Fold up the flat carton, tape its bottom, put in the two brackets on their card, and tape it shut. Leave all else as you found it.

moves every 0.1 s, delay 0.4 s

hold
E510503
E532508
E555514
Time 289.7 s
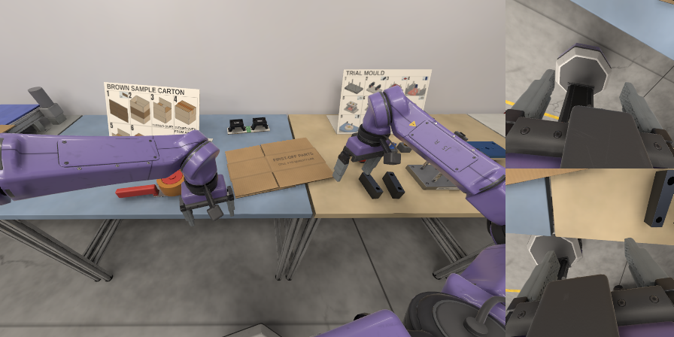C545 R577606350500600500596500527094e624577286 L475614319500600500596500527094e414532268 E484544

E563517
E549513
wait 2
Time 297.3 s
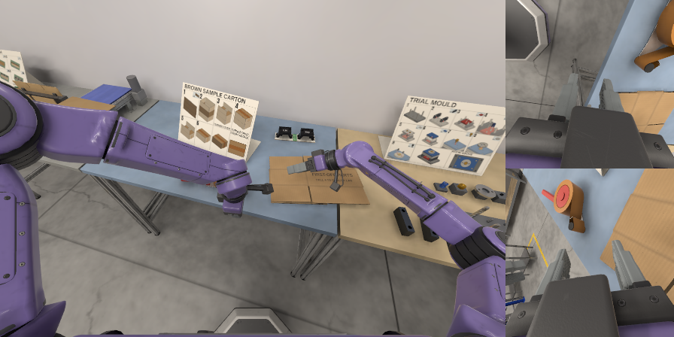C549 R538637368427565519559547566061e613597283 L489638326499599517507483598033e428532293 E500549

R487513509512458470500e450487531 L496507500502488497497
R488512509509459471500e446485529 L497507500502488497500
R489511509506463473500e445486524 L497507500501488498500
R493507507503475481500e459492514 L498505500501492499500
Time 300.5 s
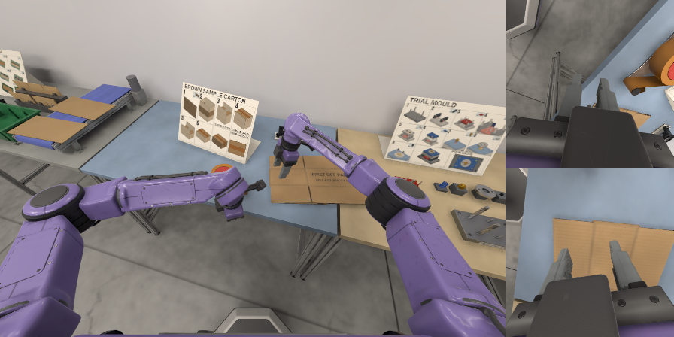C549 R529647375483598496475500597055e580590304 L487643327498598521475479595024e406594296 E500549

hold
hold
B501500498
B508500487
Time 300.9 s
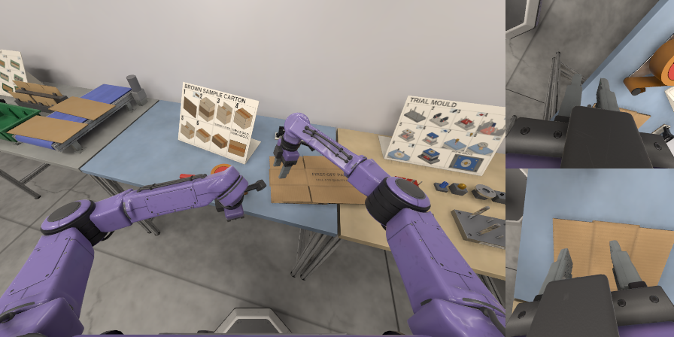C549 R529647375483599496475500597055e580590304 L487643327498598521475479595024e407599295 E500549

B520499469
R502502502 L502501502 B530499452
R504504505 L504502505 B536498443
R504503503 B539498440
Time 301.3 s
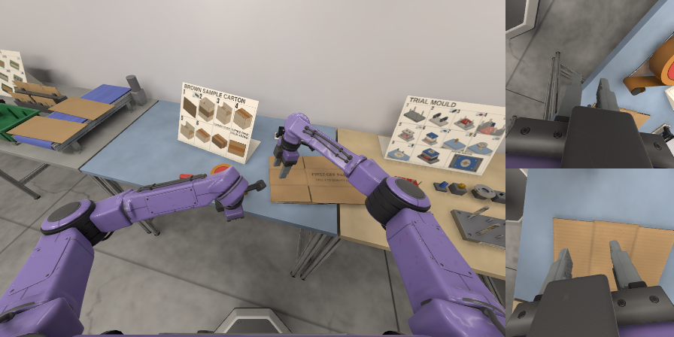C549 R529647375483599496475500597055e580590305 L487643327498598522475479595024e407599296 E500549

B537498444
R500498497 B530499454
B519499469
R498498497
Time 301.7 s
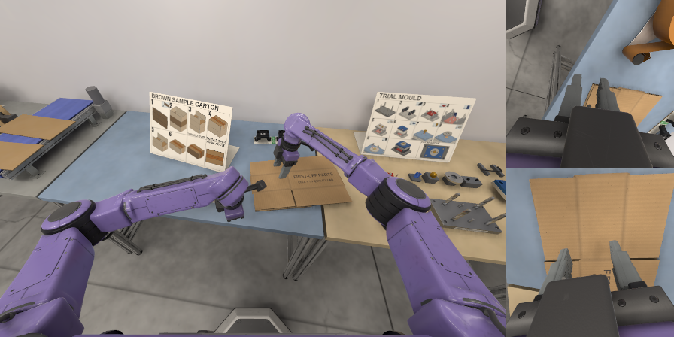C549 R529647374483598496475500597055e578590303 L487643326498598521475479595024e406599290 E500549

R497498497 L497499497
hold
hold
hold
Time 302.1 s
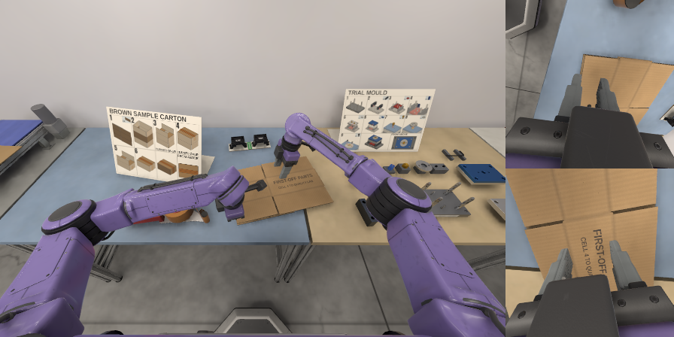C549 R529647374483598495475500597055e579590303 L487643326498598521476479595024e407599294 E500549

R501501502
L501500500
hold
hold
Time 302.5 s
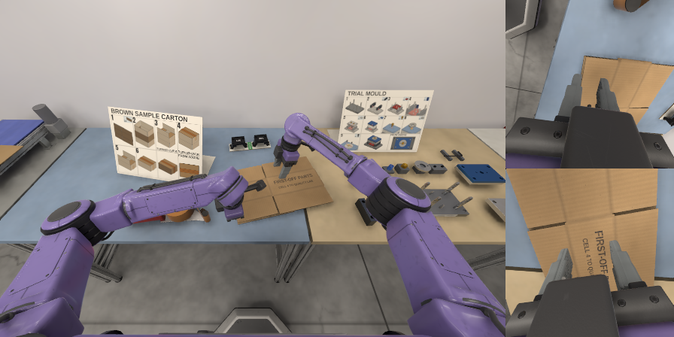C549 R529647375483599496475500597055e580590304 L487643327498598521476479595024e407599295 E500549

hold
hold
hold
R500503500 L502501500
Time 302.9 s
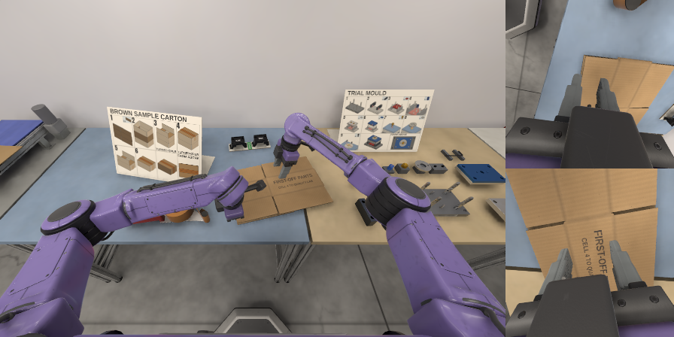C549 R529647375483599496475500597055e580590305 L487643327498598521475479595024e407599295 E500549

R501518500 L511504499
R502536500500501500500 L522509499
R503550501 L531512499
R504553501e488522496 L534513500
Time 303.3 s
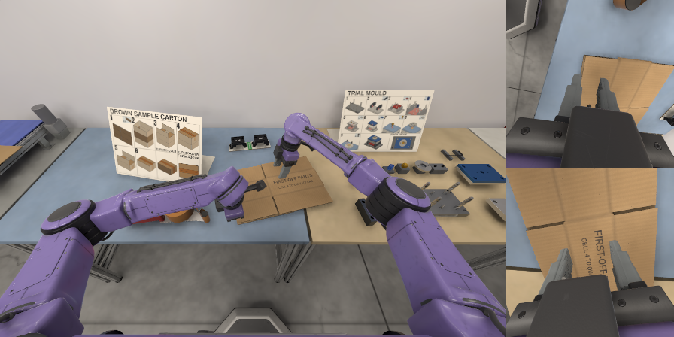C549 R529647375483598496475500597055e580590304 L487643327498598521476479595024e407599295 E500549

R503543500 L535514499
R500530499 L534513499
R500521500 L533513498
R500517499 L533513498e532511503
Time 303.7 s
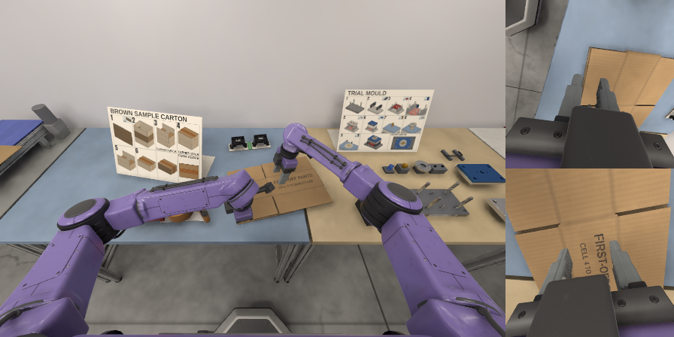C549 R530662375483598495476500597055e577595303 L496647326498598521476479595024e415601298 E500549

R504512497 L534514499
R508511492 L535515500
R516511484 L535515501
R522511477499500500503 L534515501
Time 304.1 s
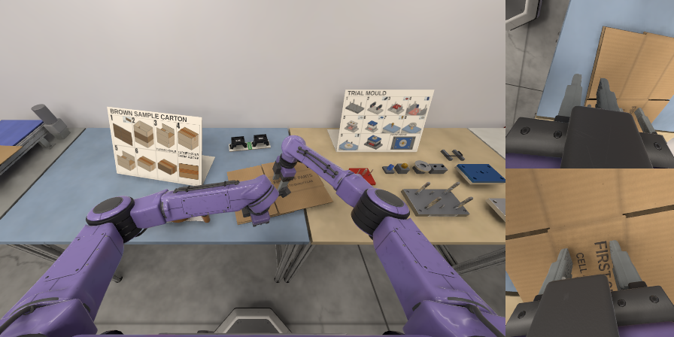C549 R530670376483598496476500597055e574599303 L508652326498598521475479595024e427603301 E500549

R524511476499500500503e538509485 L532516502
R520512480 L529519503
R513512487500500500500 L525522506
L520523508
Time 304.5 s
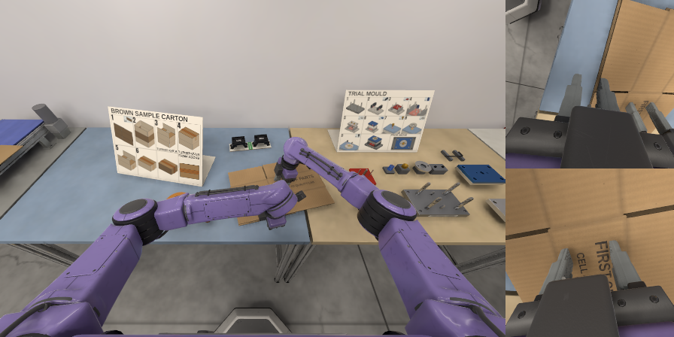C549 R534670372483599496476500597057e582599301 L520657326498598521475479595024e439606301 E500549

L513517506
L507509504
R504511497
hold
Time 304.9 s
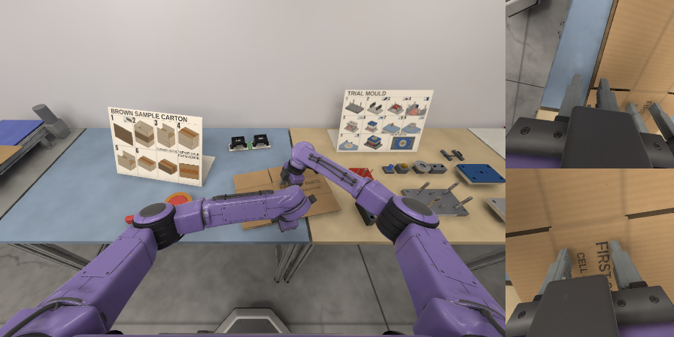C549 R537670368483598497476499597056e589600299 L529664328498598521475479595024e448609299 E500549

hold
hold
hold
L502501502
hold
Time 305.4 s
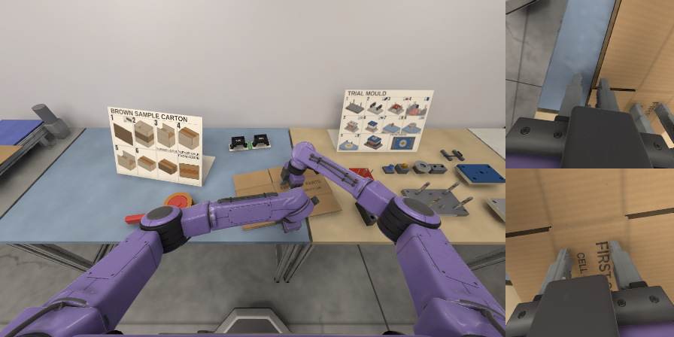C549 R537670368483598496476499597056e589600299 L530666328498598521476479595024e450610299 E500549

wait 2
L498505506500502500500
L495509511499503500500
L493513514499503500500
L493514514499503500500
L495511514
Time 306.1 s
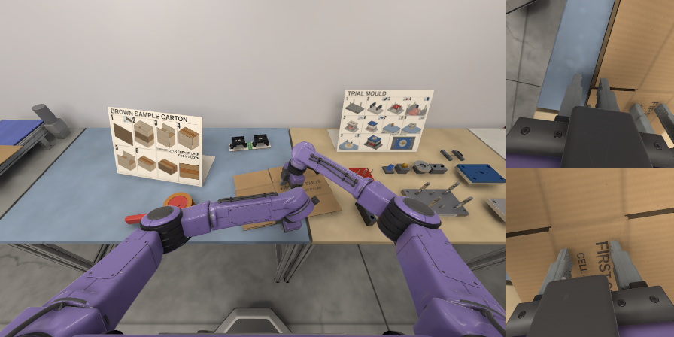C549 R537670368483598496476499597056e589600299 L530666329498598521476479595024e450610299 E500549

L497507513
L499503510
L500501507501500500500
L500497504505500501500e499502499
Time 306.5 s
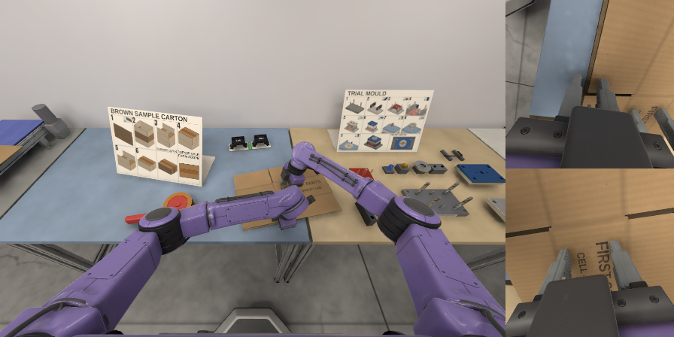C549 R537670367483598496476499597056e589600299 L528670333499598520479480596024e448611298 E500549

L500492504510500502500
L500487505515499503500
L500483506519499504500
L500480507521499504500
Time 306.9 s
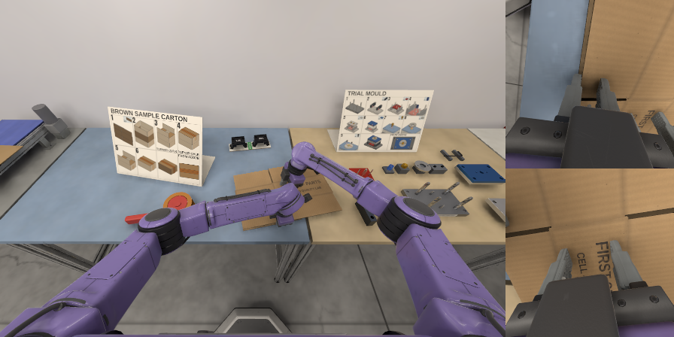C549 R537670368483598496476499597056e589600299 L527671335499598521480480596025e448611298 E500549

L499479508523499505500
L499480509524499505500
L499481510525499505500
L499484511526499505500
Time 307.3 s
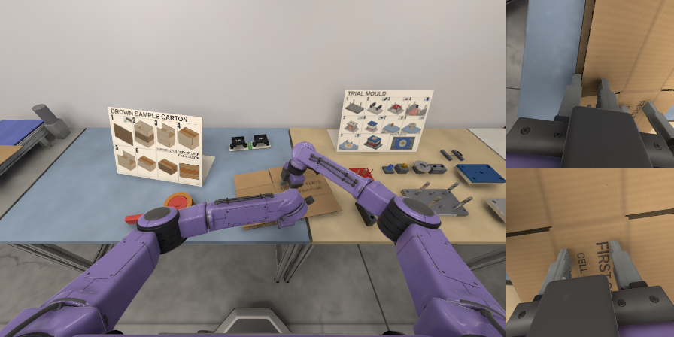C549 R537670368483598497476499597056e589600299 L527667336495593537480463591025e447609300 E500549

L499487511527499505500
L499493512527499505500e516492501
L499498513525499505500
L498507518519499504500
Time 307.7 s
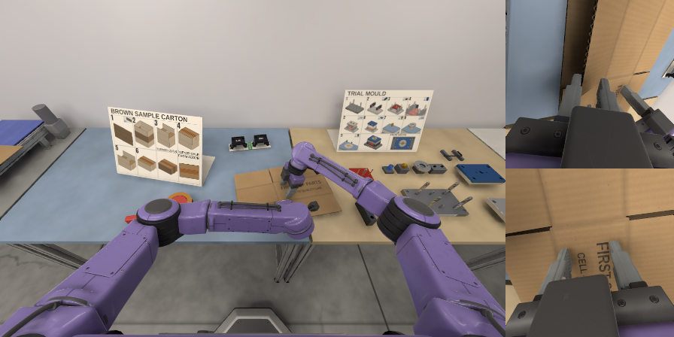C549 R537670368483598496476499597056e589600299 L526660338490579561482438577025e449603302 E500549

L498514521
L499518515500500500500
L500518506492500498476
L501513500491500498500
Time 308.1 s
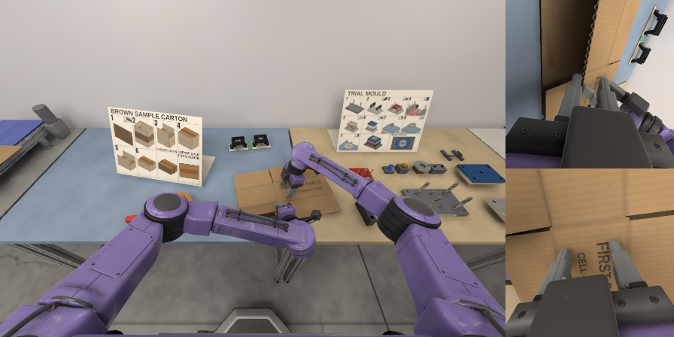C549 R537670368483598496476499597056e589600299 L525658341485556581486417555025e454602302 E500549

hold
hold
hold
hold
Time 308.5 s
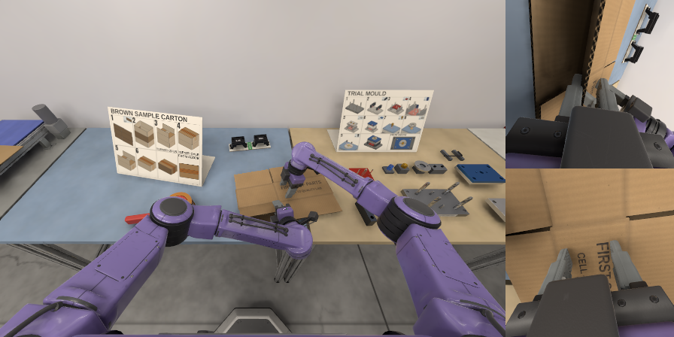C549 R537670368483598496476499597056e589600299 L525663344485556581486417555008e454605301 E500549

R506499500497503511500 L499498502502501496500
R510488502495505522500 L498494501505502493500
R515479504494506526500 L497489501509501488500
R518473505496503522500e518502490 L495484498511499485500
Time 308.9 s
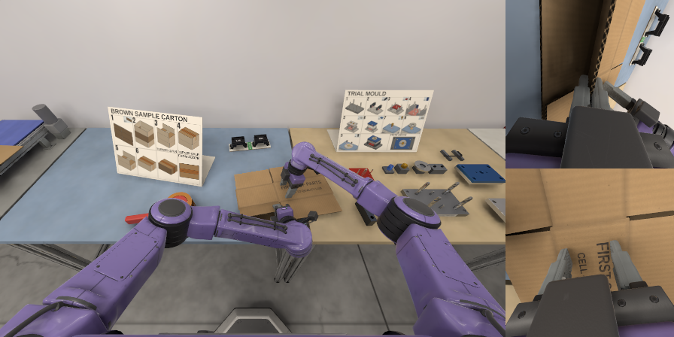C549 R537670368483598496476499597056e589600299 L525664344485558580486419557007e454605301 E500549

R521469504497501517500 L491481495514497481500
R524464504498500513500 L488477494516496478500e479501501
R531458506499500508500 L483473494519494473500
R534454506 L478469494519493468500
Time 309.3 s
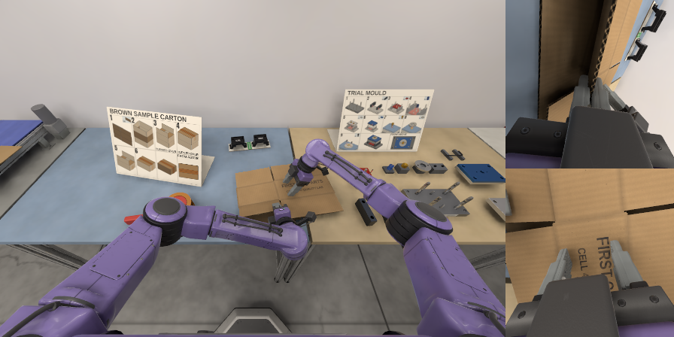C549 R541664368459591492482500598057e594601295 L524661343492552585479416550007e448604301 E500549

R528450505 L470465493516494461500
R514449502e509482501 L461463492513496455500
R491451498 L450465490511498450500
R469457494 L441470489510499447500
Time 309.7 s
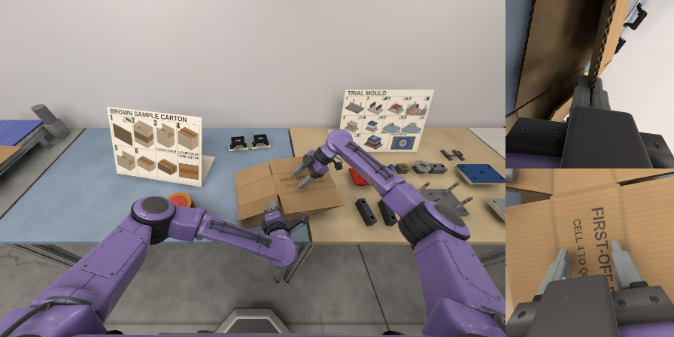C549 R550651370449585491482500598057e600597294 L519652342500535594452418531007e440604302 E500549

R449467491 L436479489509499446500e424502469
R435478489 L433489488509498445500
R429491487e481500511 L436500488508494447500
R430503487499500500500e477505511 L441509488507490450500
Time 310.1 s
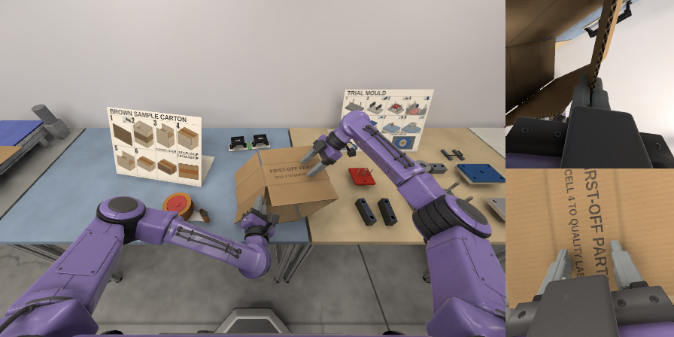C549 R548632369448585491482499598057e603591294 L501638338514514598411458519007e418603299 E500549

R437513488e475510510 L450516489504487454500
R444520489e475511509 L457520491502487459500
R454523491e477512507 L465521492500489464500
R461524492 L472522493500490469500
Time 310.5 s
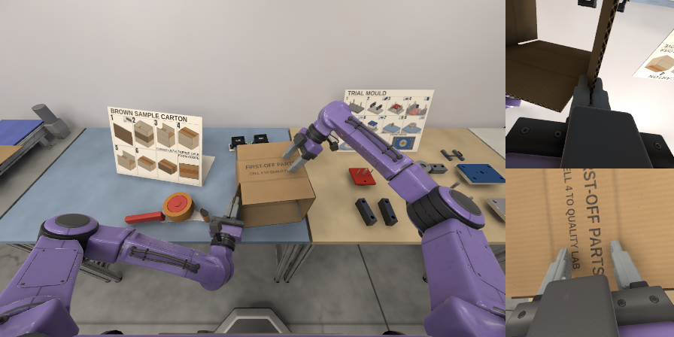C549 R525628365448585491482499598057e598589298 L481637334511494599402517512007e400605287 E500549

R470523494 L479521495499492475500
R477520496 L484519497499494480500
R483516497 L488516498499495485500
R487513498 L491513498499496489500
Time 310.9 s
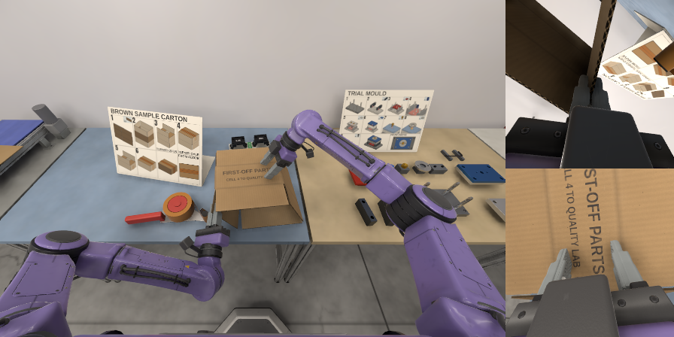C549 R510633362448585491482499598057e590593301 L469642332496491600415553502007e397609281 E500549

R492508498 L495509499499497493500
R496504499
hold
L500503500
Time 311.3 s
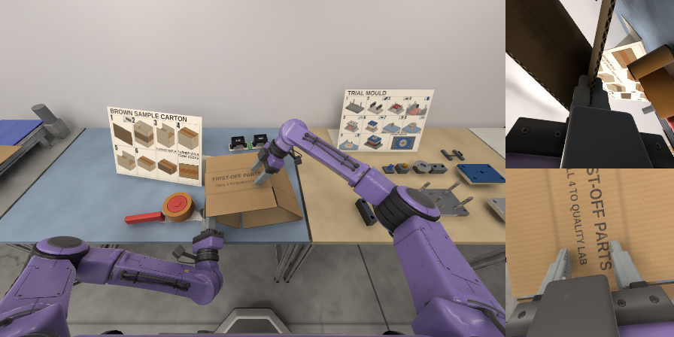C549 R503639361448585490482500598057e585595302 L464647331489493599429570497007e396611280 E500549

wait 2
R500481501e502493501 L509494502500503511500
R501458501e503482504 L519486504500506523500
R504437502e505473505 L531478507499510537500
R509433502e505469505 L540476508499513545500
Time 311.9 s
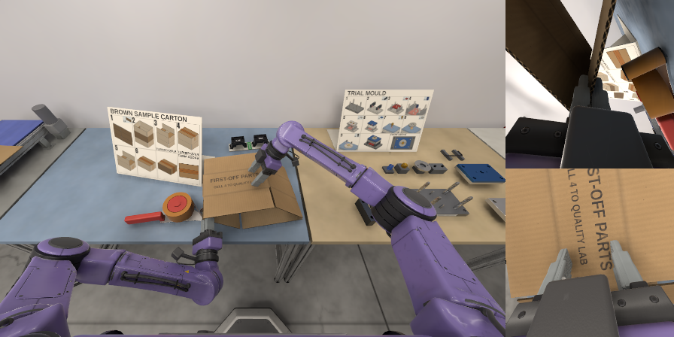C549 R502639361448585490482500598057e585595302 L463648331487494599431572496007e396611280 E500549

R515433503e507468503 L547478510497515551500
R521435504e508469501 L548480513494516550500
R529437506 L533469523486513534500e496463517
R537441508 L514455533478508516500
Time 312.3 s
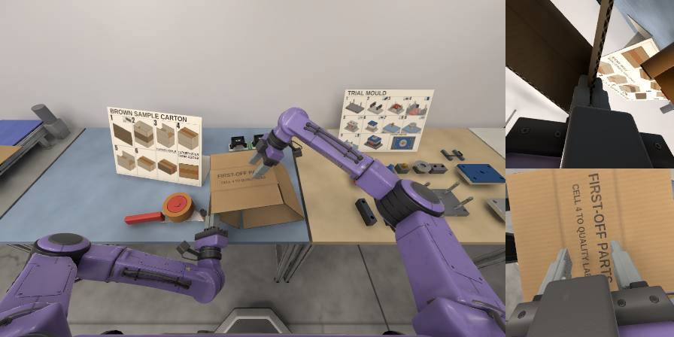C549 R503622361448585491482500598057e586588303 L472641333499492600411545503007e397609283 E500549

R545447509 L500444540473504502500
R551454508 L494443542472502496500
R554470506e518486491 L493449538472501494500
R556486505 L493457532472501494500
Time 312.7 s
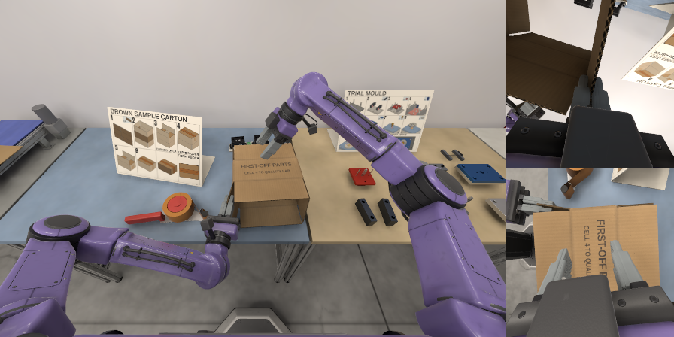C549 R512600362448585491482500598057e589577303 L484631340515510598401504514007e397597288 E500549

R557499504 L493465525472501494500
R558502504 L494471521472500494500
R557503503e520502488 L493477519472500494500
R557503503e517502489 L493481518472500494500
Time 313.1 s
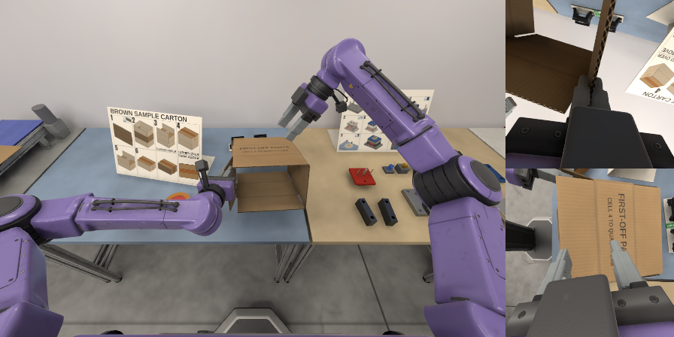C549 R531588365448585491482500598057e596570301 L482613354517543589402513513007e391580288 E500549

R556504503e514501491 L494487518473499493500
R552503503499501499500e512497491 L496493518473497493500
R530502503497506495500e505496495 L496500515473494493500
R505501502495512491497 L497504513473492493500
